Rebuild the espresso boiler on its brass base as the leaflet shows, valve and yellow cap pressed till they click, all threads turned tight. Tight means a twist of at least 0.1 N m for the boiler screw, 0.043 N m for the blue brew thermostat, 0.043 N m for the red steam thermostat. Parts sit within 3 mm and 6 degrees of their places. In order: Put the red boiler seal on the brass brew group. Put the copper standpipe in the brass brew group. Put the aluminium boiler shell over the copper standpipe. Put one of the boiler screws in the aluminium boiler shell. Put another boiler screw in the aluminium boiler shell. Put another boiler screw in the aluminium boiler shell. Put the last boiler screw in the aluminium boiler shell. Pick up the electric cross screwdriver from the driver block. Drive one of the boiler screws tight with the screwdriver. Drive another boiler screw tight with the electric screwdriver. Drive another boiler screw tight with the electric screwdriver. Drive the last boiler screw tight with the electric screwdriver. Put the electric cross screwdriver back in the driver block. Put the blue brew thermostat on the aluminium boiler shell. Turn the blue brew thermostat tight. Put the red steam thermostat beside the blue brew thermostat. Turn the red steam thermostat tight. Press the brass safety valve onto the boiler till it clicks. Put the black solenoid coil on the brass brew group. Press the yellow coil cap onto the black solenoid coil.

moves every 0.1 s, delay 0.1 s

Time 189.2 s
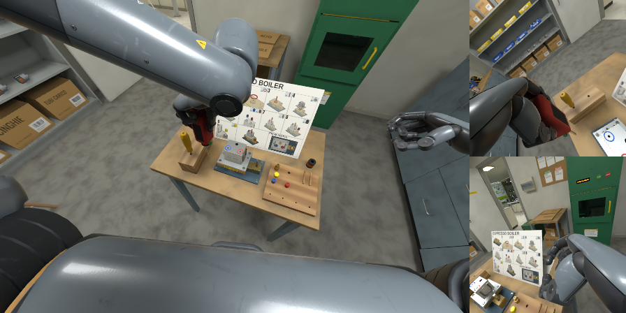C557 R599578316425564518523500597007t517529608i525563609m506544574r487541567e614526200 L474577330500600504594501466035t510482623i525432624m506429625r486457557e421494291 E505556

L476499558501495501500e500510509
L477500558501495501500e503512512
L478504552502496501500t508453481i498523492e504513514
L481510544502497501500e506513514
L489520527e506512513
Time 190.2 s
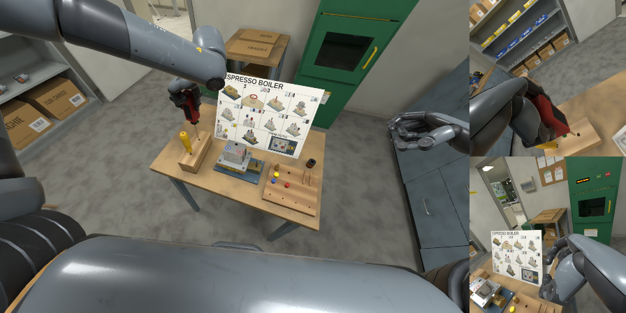C557 R599578316425564518524500597007t517529608i525563609m506544574r487541567e614526200 L459590364498600505597503476035t509482622i525432625m506429625r486457557e421506301 E505556

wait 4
L500498500
hold
hold
hold
L500500499501500500500
L500502499502500500500
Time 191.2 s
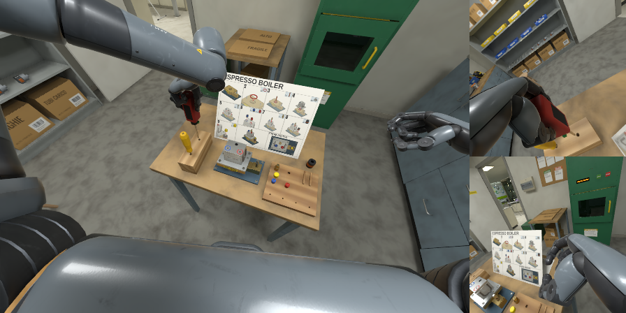C557 R599578316425564518523500597007t517529608i525563609m506544574r487541567e614526200 L460590364498600505597503476035t508482622i525432625m506429625r486457557e422506301 E505556

L498504499503500499500
L498504500
L499504500
L500504498501500500500
L501505498
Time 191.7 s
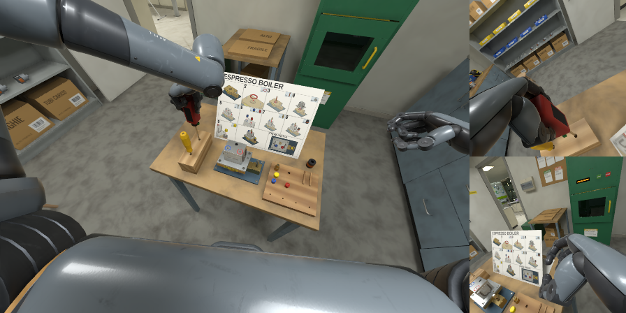C557 R599578316425564518524500597007t517529608i525563609m506544574r487541567e614526200 L459593364499600509597503476035t508482622i525432625m506429625r486457557e421507301 E505556

L500504499
L500502500
hold
hold
hold
L500506499
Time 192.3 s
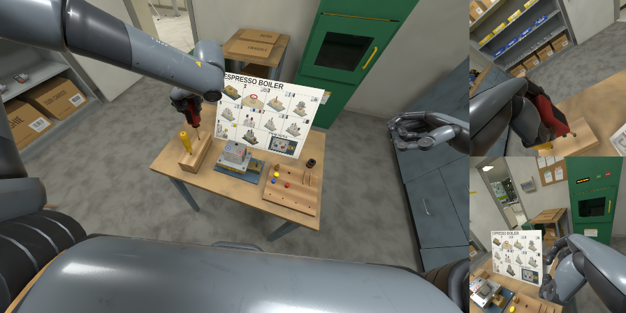C557 R599578316425564518524500597007t517529608i525563609m506544574r487541567e614526199 L459595364499600509597503476035t508482622i525432625m506429625r486457557e421508302 E505556

L500515499
L499519499
L499519500
L499518499e506507506
L500517499e505506505
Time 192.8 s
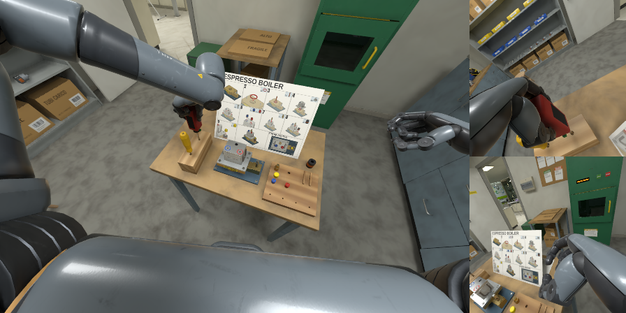C557 R599578316425564518524500597007t517529608i525563609m506544574r487541567e614526199 L459603364499600509597503476035t508482622i525432625m506429625r486457557e422511304 E505556

L500511499e503505504
L500507499e502504503
L499504500499500499500e500502501
hold
L499498500
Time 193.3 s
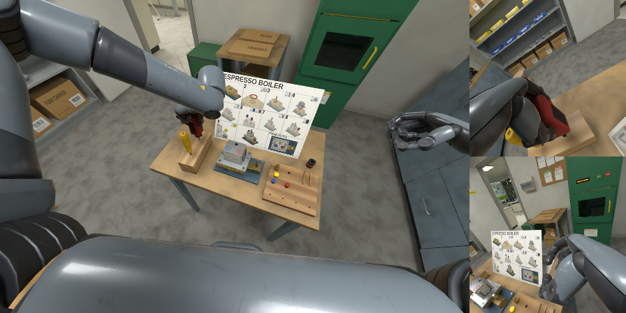C557 R599578316425564518524500597007t517529608i525563609m506544574r487541567e614526199 L459609364500600509597502476035t508482622i525432625m506429625r486457557e423514306 E505556

hold
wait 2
L501500499t505474494i499512497m500513496
Lt501500500i500501500m500501500
Lt500501500i500499500m500499500
Lt499501500i500499500m500499500
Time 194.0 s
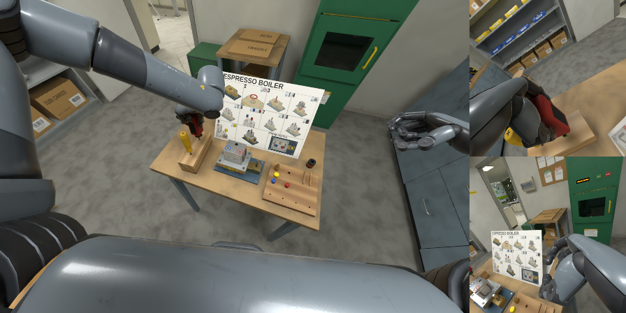C557 R599578316425564518524500597007t517529608i525563609m506544574r487541567e614526199 L459609364500600509597502476036t509483623i526431625m506429625r486457557e423514306 E505556

L500499500t499501500i500498500m500498500
Lt500501500i500498500m500498500
Lt503505500i501492500m500492500r500501502
Lt506508500i501487499m500488499r500501505
Lt506507501i501488500r500501505
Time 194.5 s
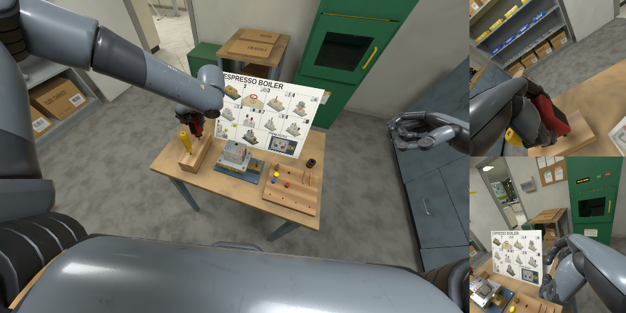C557 R599578316425564518524500597007t517529608i525563609m506544574r487541567e614526200 L459609364500600509597502476047t510487623i526425625m506422625r487458558e423514306 E505556

Lt505504501r500501505
Lr500501505
Lt502499500r500501504
Lr500501503
hold
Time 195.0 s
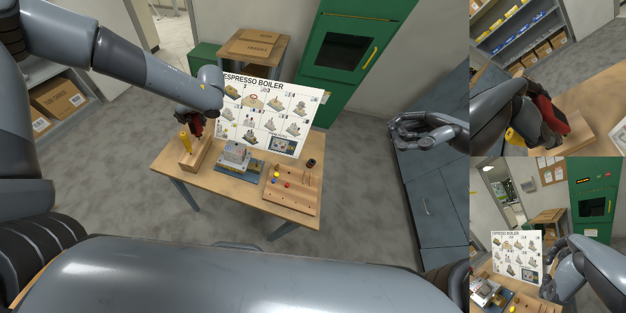C557 R599578316425564518524500597007t517529608i525563609m506544574r487541567e614526200 L459609364500600508597502476061t516492624i527415625m506414624r487459566e423514306 E505556

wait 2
Rt499497503i500504505
Rt499486512i501517514
Rt499471515i503533515
Rt500465511i503533509
Rt501472503i502525500
Ri501511498
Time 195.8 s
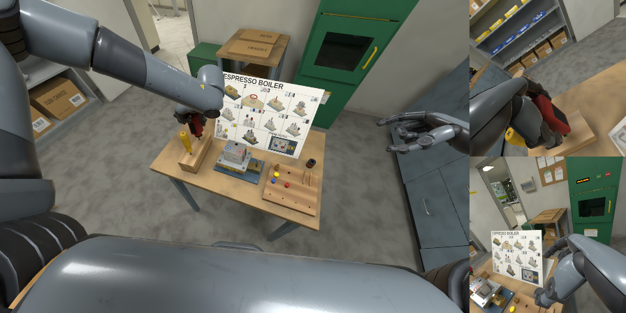C557 R599578316425564518524500597050t516503624i528594626m506544574r487541567e614526200 L459609364500600508597502476061t517492624i527415625m506414624r487460567e423514306 E505556

Rt500494498
Rt500497499
R499501500500498500500t500502501i500497501 L500498500
R492507501500487498500t500508501i499491501 L500487500
R484513503500476495500t500511502i499488501 L500474500
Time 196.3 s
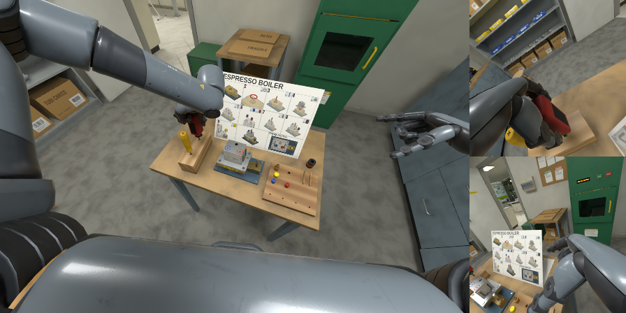C557 R599578316425564517522500597070t517488622i529605624m506544574r487541567e614526200 L459609364500600508597502476061t517492624i527415625m506414624r487460567e423514306 E505556

R481515504500470494500t500513501i499488500 L498460501
R481515504500467494500i499489500 L494451502500501501500e489479482
R481514503501466494500i499489500 L482451502501505500500e479480476
R481512502502466494500t500504499i499489500 L470458503503511499500e465488469
R481511502503467494500t500509500i499489500 L462474504505520497500e450501463
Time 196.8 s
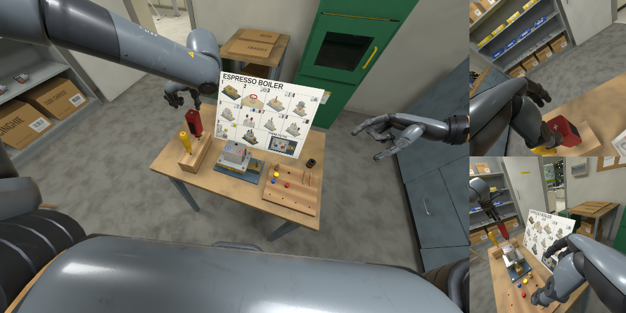C557 R590586316434571477468500595045t517503624i527586625m506544574r487541567e622527221 L455588364500600510596502473061t517492624i527415625m506414624r487460567e416505298 E505556

R481510502503467495500t500510500i499488500 L461489504506528496500e439520458
R482510502503467495500t500509500i500493500 L462497504507532495500e439532453
R483511502504467495500t500507500i500494500 L465501504507533494500e446537448
R484511502505467497500t500508500 L468501504507533493500
R484510501505467498500t500509500 L469501504506532492500
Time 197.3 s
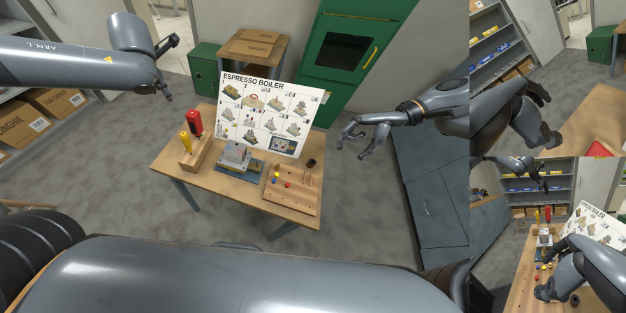C557 R582592316466579449418500557027t517514624i526571625m506544574r487541567e624531245 L436580367515598516570501429061t517492624i527415625m506414624r487460567e387516274 E505556

R485510500506467498500t500501499i500496499 L469502504504532491500
R485509500506468498500t500501500i500499500e489501532 L469502505503531491500
R486508500505472499500t500503500e488499529 L471501506503528492500
R488507500504475500500t500504500 L473500506502525493500
R490508499504476500500 L475500505501523493500
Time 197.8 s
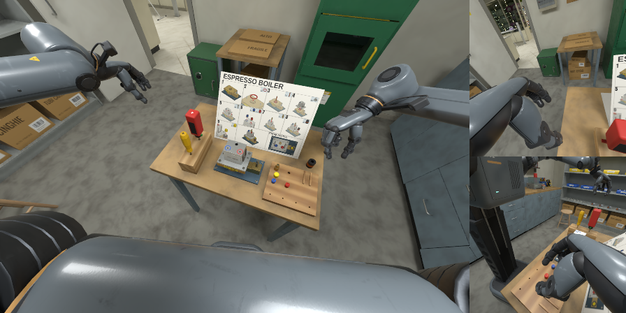C557 R574598316500585448400500500019t517520624i525568625m506544574r487541567e619533265 L421581369536593507519500402061t517492624i527415625m506414624r487460567e378525256 E505556

R490508499505475501500 L476500505500522494500
R489507499505474502500 L475500506499522494500e507496526
R487508499504472502500 L477500505500520495500e508498528
R486509499504469502500 L481501504500516496500
R486509498505467504500 L488498503500510497500
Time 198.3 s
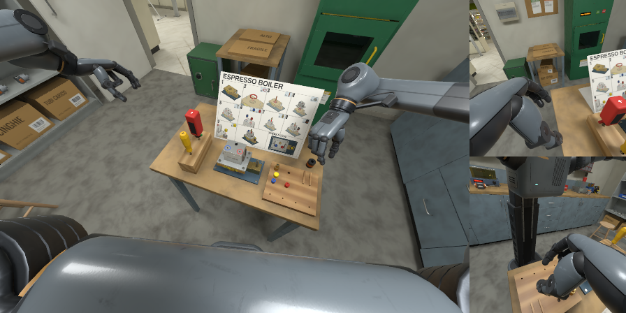C557 R569603316521590461412500452016t517523624i525569625m506544574r487541567e613535275 L407582371546588489478500402061t517492624i527415625m506414624r487460567e380523265 E505556

R487509498505467505500 L495500500
R488509497504467505500
R488510497503467505500
R487510498502468505500e486498514
R487510498502467505500
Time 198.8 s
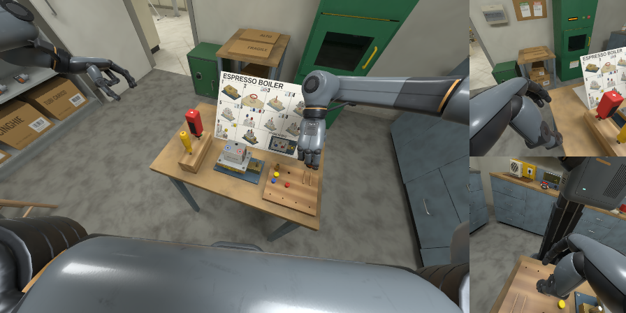C557 R562608316530594486457500410016t517523624i525569625m506544574r487541567e606536285 L404581372547587485470500405061t517492624i527415625m506414624r487460567e382523270 E505556

R488510499501467506500
R488510498500467506500
R488510498499467506500
R487510499499467506500
R487511499498467506500
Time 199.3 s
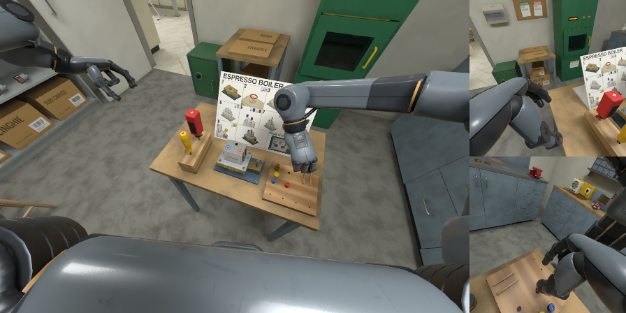C557 R555614316522597504519500402016t517523624i525569625m506544574r487541567e599536291 L404581372547587485470500405061t517492624i527415625m506414624r487460567e382523270 E505556

R487512499497467505500
R487512500496467505500e487499509
R486512500496467505500e485497509
R485514499496467504500
R485515499495467503500
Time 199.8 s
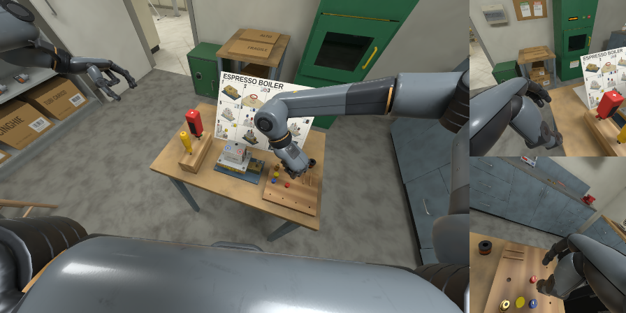C557 R547621316507599508574500433016t517523624i525569625m506544574r487541567e592536296 L404581372547587485470500405061t517492624i527415625m506414624r487460567e382523270 E505556

R485517500494467503500
R485520501494467503500
R488520500496476502500
R494518500499489500500
R499512500
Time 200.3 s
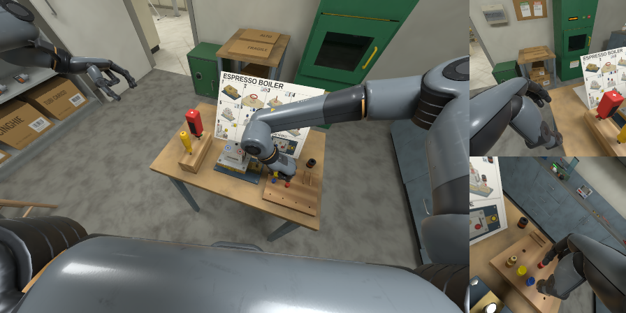C557 R539631315500600500599500485016t517523624i525569625m506544574r487541567e584539300 L404581372547587485470500405061t517492624i527415625m506414624r487460567e382523270 E505556

hold
hold
R500500499
hold
hold
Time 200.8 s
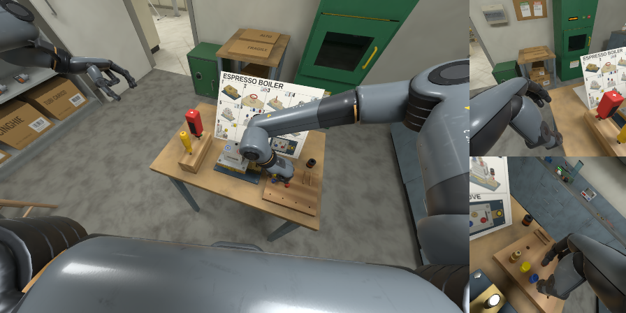C557 R538634316500600500599500487016t517523624i525569625m506544574r487541567e583540301 L404581372547587485470500405061t517492624i527415625m506414624r487460567e382523270 E505556

hold
hold
R500507500
R499515500
R499518500500500501500
R500518500
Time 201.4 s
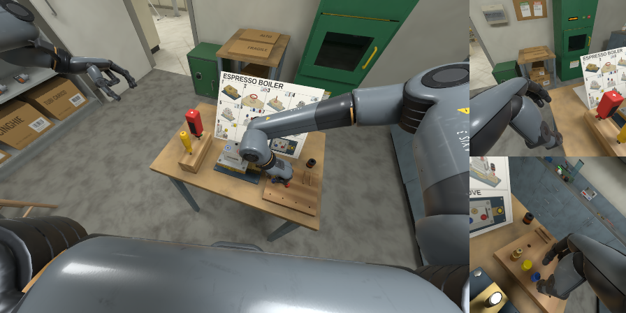C557 R538637315500600500599500487016t517523624i525569625m506544574r487541567e582543302 L404581372547587485470500405061t517492624i527415625m506414624r487460567e382523270 E505556

R501516500
R501511499
R500506500
hold
hold
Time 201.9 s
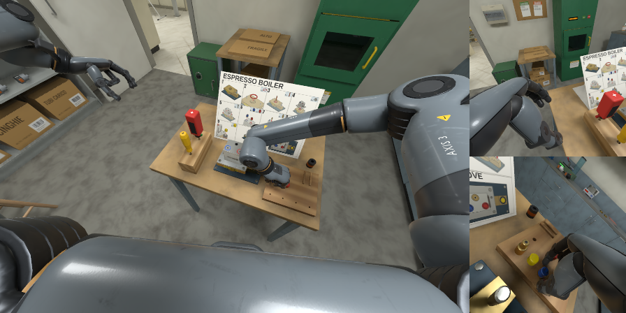C557 R538645315500600500599500487016t517523624i525569625m506544574r487541567e581547302 L404581372547587485470500405061t517492624i527415625m506414624r487460567e382523270 E505556

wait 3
R500499500
hold
hold
R501500500
hold
Rt500503500i500496500
Rt500505500i500494500
Rt500505500i500494500
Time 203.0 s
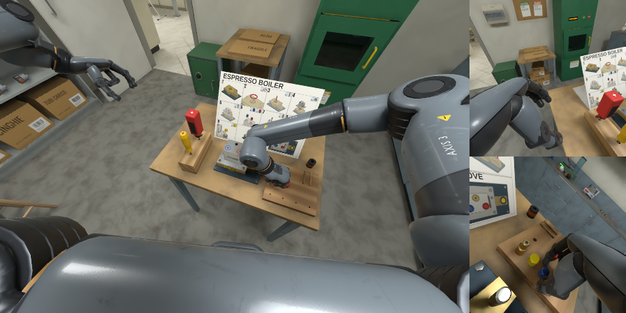C557 R538644316500600500599501487015t517524624i525568625m506544574r487541567e581547302 L404581372547587485470500405061t517492624i527415625m506414624r487460567e382523270 E505556

Rt500505500i500494500
Rt500505500i500494500
Rt500505500i500494500
Rt500501499i500497499
Rt500507498i499491497m500500499r500500499
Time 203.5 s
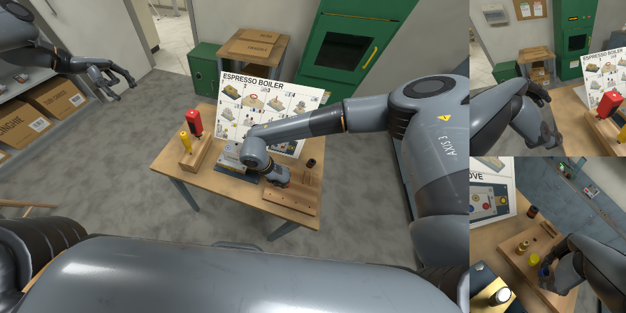C557 R538644316500600500599500487005t517530624i525560626m506544574r487541567e581547302 L404581372547587485470500405061t517492624i527415625m506414624r487460567e382523270 E505556

Rt502514495i499485493m500500497r500500497
Rt502519494i498482492
Rm500500497r500500497
Rt504518494m500500497r500500497
Rm500500497r500500497
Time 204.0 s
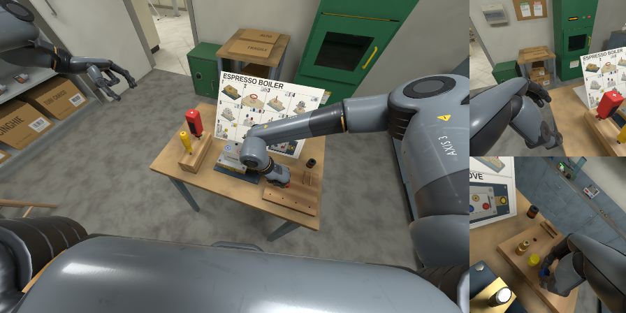C557 R538645316500600500599500487003t515531623i524558625m506544571r487541564e581547302 L404581372547587485470500405061t517492624i527415625m506414624r487460567e382523270 E505556

Rm500500497r500500497
hold
R500498500m500500497r500501497
R499488500
R498476500500499500500
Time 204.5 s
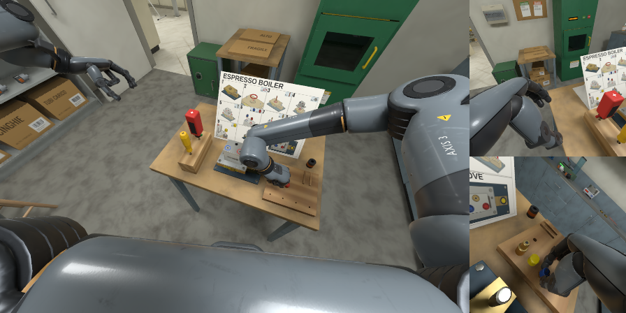C557 R538644316500600500599500487002t515532623i524558625m506544567r487541559e581547302 L404581372547587485470500405061t517492624i527415625m506414624r487460567e382523270 E505556

R495467502500489500500t506518495m500501498r500501498
R492463504499479500500
R490463506499473500500
R489466506500470500500
R488469507500468500500
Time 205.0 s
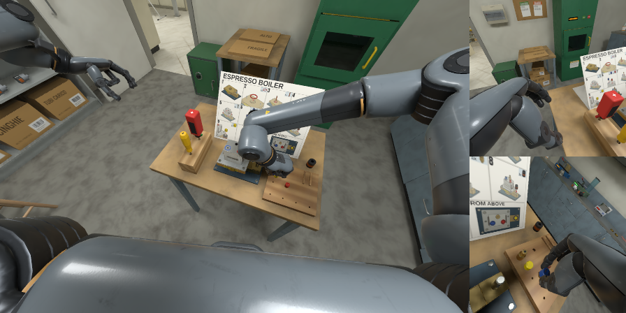C557 R535627317499600499599501514003t515532623i524558625m506545564r486542557e583534301 L404581372547587485470500405061t517492624i527415625m506414624r487460567e382523270 E505556

R488473507500469500500
R486476508500469500500
R484478509500469500500
R482481510500469500500e503482491
R480485511500469500500
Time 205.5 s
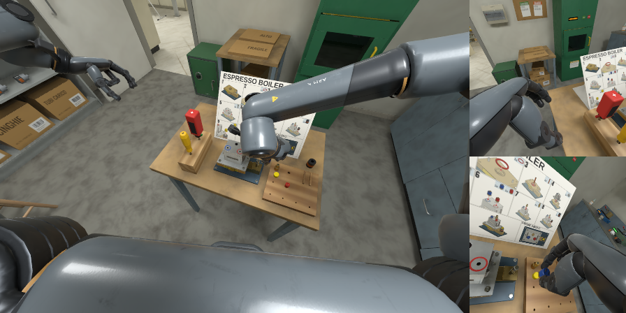C557 R527612322500600499574501568003t515532623i524558625m506545564r486542556e585521296 L404581372547587485470500405061t517492624i527415625m506414624r487460567e382523270 E505556

R479489512500469500500
R478492513500469501500
R477495513500469501500t507518494m500500499
R475498514500469501500
R473500514500469501500
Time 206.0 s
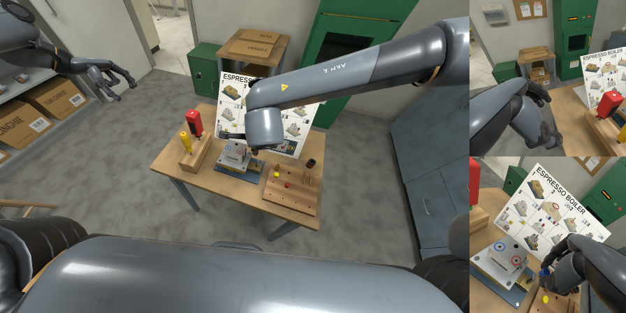C557 R516607328501600499523501597003t516532623i524558625m506545564r486542556e588517292 L404581372547587485470500405061t517492624i527415625m506414624r487460567e382523270 E505556

R472501515500469501500
R471502516500469501500
R470503517500470501500
R472507516500474501500e490510509
R476511513500480501500e489511510
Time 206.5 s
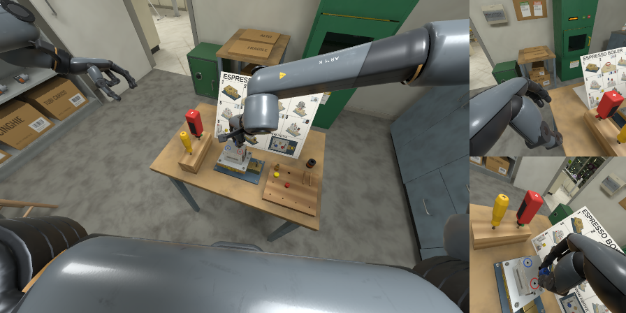C557 R500607337501600500465501594003t518531624i524558625m506545563r486542556e587520295 L404581372547587485470500405061t517492624i527415625m506414624r487460567e382523270 E505556

R486514507500490501500e493511508
R495514502e497509505
R500509500t503519494e499505502
R501503500500500501500e501501500
hold
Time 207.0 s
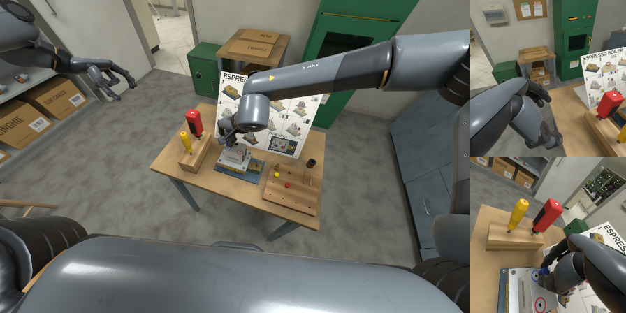C557 R493613340501600500448500585003t518531624i524558625m506545563r486542556e583525298 L404581372547587485470500405061t517492624i527415625m506414624r487460567e382523270 E505556

hold
hold
R499502499
R498504498499500500500
R498504498
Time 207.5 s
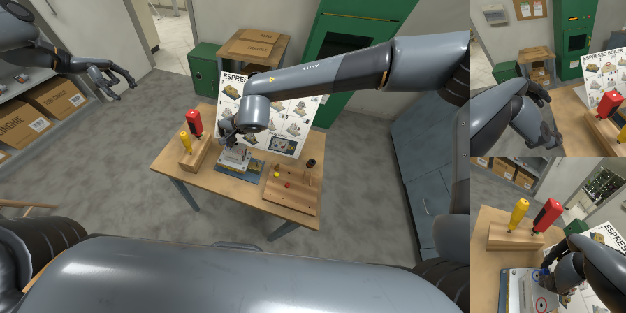C557 R493614340500600500448500585003t517532623i524558625m506545563r486542556e583525298 L404581372547587485470500405061t517492624i527415625m506414624r487460567e382523270 E505556

R499503499
hold
R500501499
R500502499
hold
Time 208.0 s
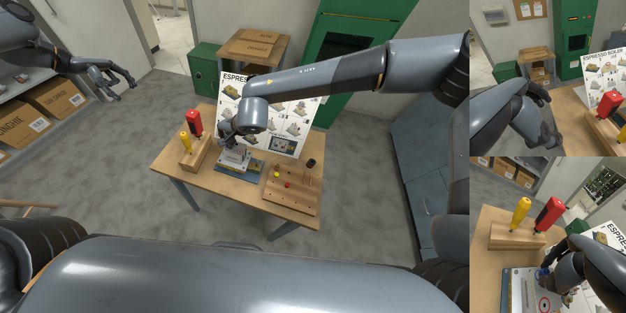C557 R492615340500600499448501585003t517532623i524558625m506545563r486542556e582526299 L404581372547587485470500405061t517492624i527415625m506414624r487460567e382523270 E505556

R500501500
R500501500
R500502500
R500499500
hold
hold
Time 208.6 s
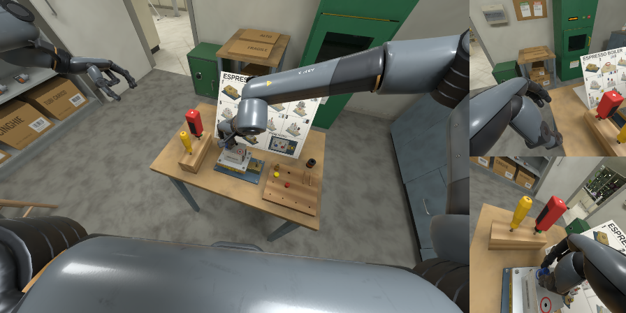C557 R492616340500600499447501585003t517532623i525558625m506545563r486542556e582526299 L404581372547587485470500405061t517492624i527415625m506414624r487460567e382523270 E505556

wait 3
R501500500500520500500
R501500500500541500500
R501499500500549499500
R501499500501549499500
R500499500501548499500
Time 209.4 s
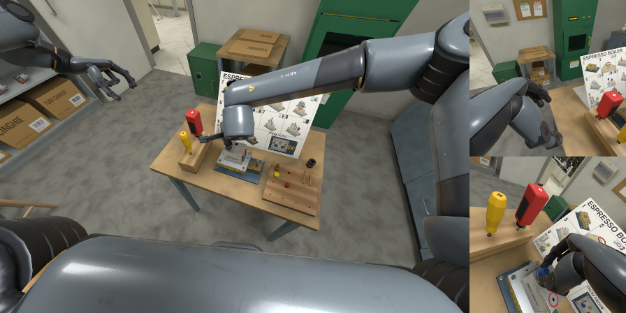C557 R493616340499600498494502600003t517532623i525558625m506545563r486542556e573526302 L404581372547587485470500405061t517492624i527415625m506414624r487460567e382523270 E505556

R500499500501548499500
R500499500500549499500
R500499500500549499500
R500499500500549499500
R499499500500549499500e468517501
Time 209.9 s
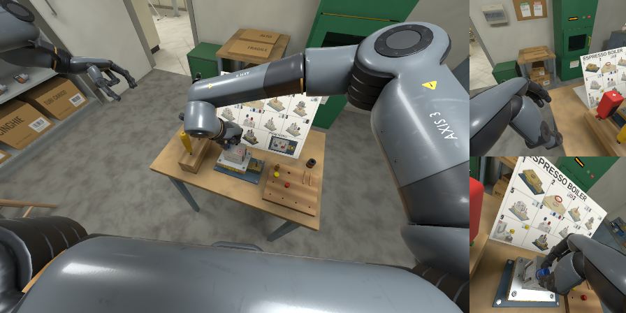C557 R493616339499600499575501566003t516532623i524558625m506545563r486542556e554533306 L404581372547587485470500405061t517492624i527415625m506414624r487460567e382523270 E505556

R499499500500549499500e470510498
R499499500500549499500e473509497
R499499500501548500500
R499499500501548500500e488513498
R499498501500549500500
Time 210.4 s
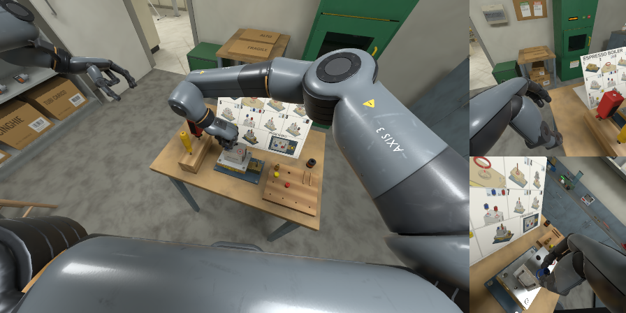C557 R492616338500600499598499479003t516532623i525558625m506545563r486542556e540541306 L404581372547587485470500405061t517492624i527415625m506414624r487460567e382523270 E505556

R498498501500548500500
R498499501500548501500e506516501
R498499500501548501500
R498499501501549501500
R498499501500546501500
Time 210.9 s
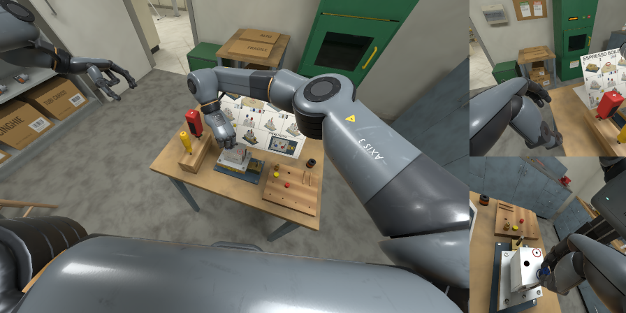C557 R492616338501600500543499410002t516533623i525559625m506545563r486542556e540549306 L404581372547587485470500405061t517492624i527415625m506414624r487460567e382523270 E505556

R499498501499529501500
hold
hold
hold
R499497500
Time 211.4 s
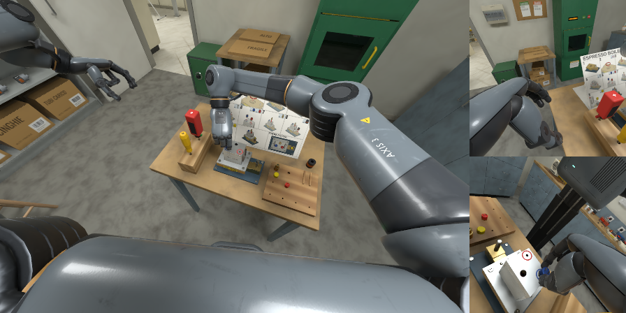C557 R492616339500600498500498400003t517533623i525559625m506545563r486542556e548552307 L404581372547587485470500405061t517492624i527415625m506414624r487460567e382523270 E505556

R499496500
R498496500501500500500
hold
hold
R500500499500500500500
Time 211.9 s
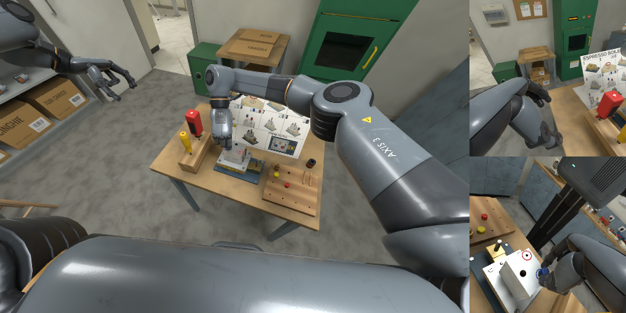C557 R491616339500600499500499400003t517533623i525559625m506545563r486542556e548552307 L404581372547587485470500405061t517492624i527415625m506414624r487460567e382523270 E505556

hold
hold
hold
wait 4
Rt505516494
R499498500t502508498i499491497
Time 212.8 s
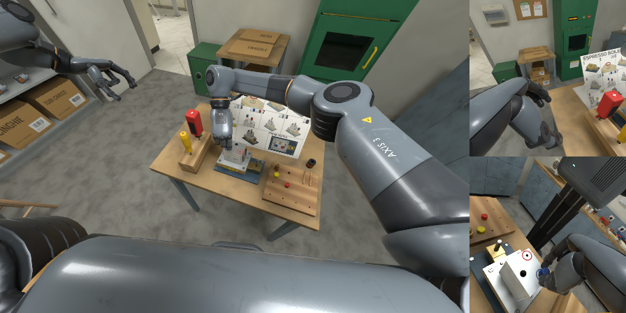C557 R492616339500600499500499400003t517533623i525559625m506545563r486542556e549552307 L404581372547587485470500405061t517492624i527415625m506414624r487460567e382523270 E505556

R499496500500499501500t499500500i500501500
R499496500500498501500t499499500
Rt500499500i500501500
R499499500500499500500t500498500i500501500
R500500500500495500500t500497500i500502500
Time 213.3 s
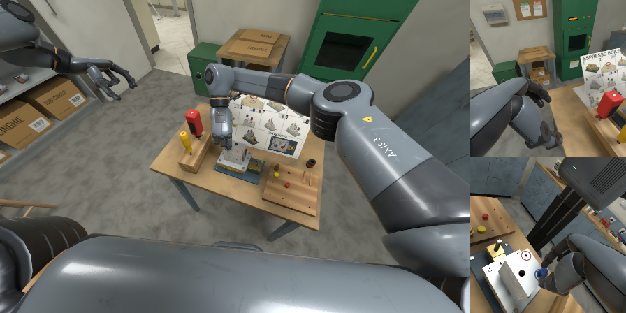C557 R491615339500600499502499400006t517530624i525562625m506545563r486542556e548552307 L404581372547587485470500405061t517492624i527415625m506414624r487460567e382523270 E505556

R501500500500476500500t500496500i500505499m500499505r500499504
R501500500500457500500t500497500m500498507r500499505
R500500499500449500500i500502500m500499509r500500506
R501500499500446500500r500499506
R502499499500445499500m500501504r500499505
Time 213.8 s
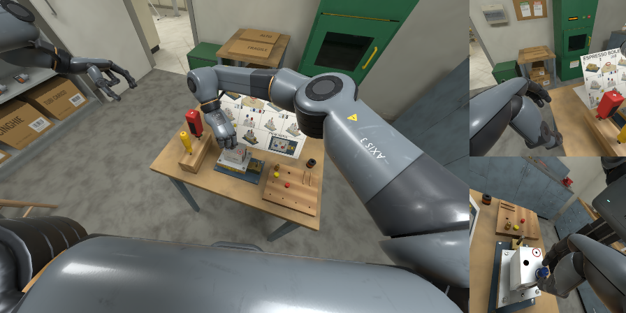C557 R492615339499600499562499421011t517527624i525566625m506543571r487542562e540548306 L404581372547587485470500405061t517492624i527415625m506414624r487460567e382523270 E505556

R503499500501446500500m500501502
R503500500500447500500m500500502
R502500500500447500500m500500501r500500501
R501500500500447500500
R501499500500447500500
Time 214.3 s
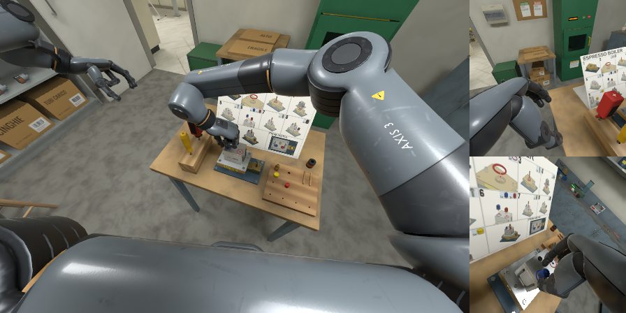C557 R492615339499600499599501512012t517527624i525566625m506544575r487540566e540535305 L404581372547587485470500405061t517492624i527415625m506414624r487460567e382523270 E505556

R501500501499447500500
R501500501499447500500
R501500500500447501500
R501500500500447501500e536480492
R501500500499447501500
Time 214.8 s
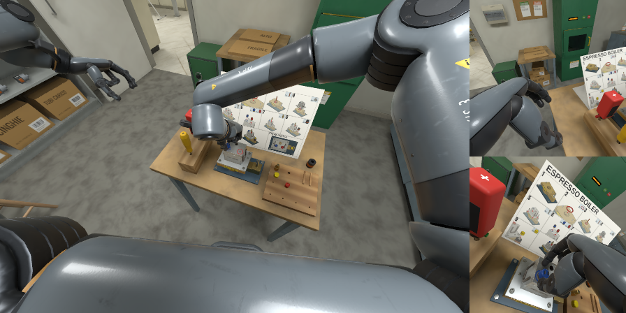C557 R492616339500600499541501591012t517527624i525566625m506544575r487540567e555522303 L404581372548587485470500405061t517492624i527415625m506414624r487460567e382523270 E505556

R500500500499447501500
R500501500499448501500
R500501501499452501500e531499491
R500500502500470501500
R500499503500489502500
